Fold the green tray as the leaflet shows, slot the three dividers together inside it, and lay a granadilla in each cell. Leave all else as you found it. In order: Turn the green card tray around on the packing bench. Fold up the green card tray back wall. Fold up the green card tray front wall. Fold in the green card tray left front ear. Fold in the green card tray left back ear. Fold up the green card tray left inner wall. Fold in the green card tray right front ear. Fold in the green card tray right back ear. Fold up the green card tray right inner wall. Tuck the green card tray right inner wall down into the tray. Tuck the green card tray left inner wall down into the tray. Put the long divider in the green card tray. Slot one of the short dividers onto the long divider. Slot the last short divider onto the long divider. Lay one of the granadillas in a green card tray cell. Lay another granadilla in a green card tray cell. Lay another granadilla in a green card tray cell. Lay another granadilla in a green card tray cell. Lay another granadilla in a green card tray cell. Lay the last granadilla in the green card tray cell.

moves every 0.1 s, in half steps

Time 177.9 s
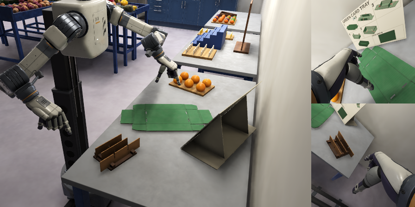C530 R414642445500600500597500478072t515488623i515606624m506544575r490540566l478539560e348629507 L522642554500600500403500522072t515512623i515394624m506456574r490460566l478461560e508608642

hold
hold
hold
hold
hold
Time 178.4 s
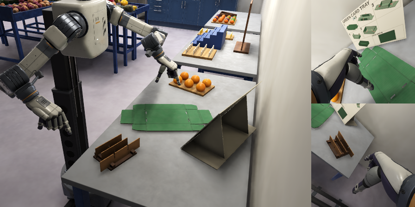C530 R414642445500600500597500478072t515488623i515606624m506544575r490540566l478539560e348629507 L522642554500600500403500522072t515512623i515394624m506456574r490460566l478461560e508608642

hold
hold
hold
hold
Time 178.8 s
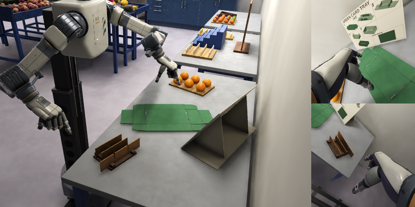C530 R414642445500600500597500478072t515488623i515606624m506544575r490540566l478539560e348629507 L522642554500600500403500522072t515512623i515394624m506456574r490460566l478461560e508608642

hold
hold
hold
hold
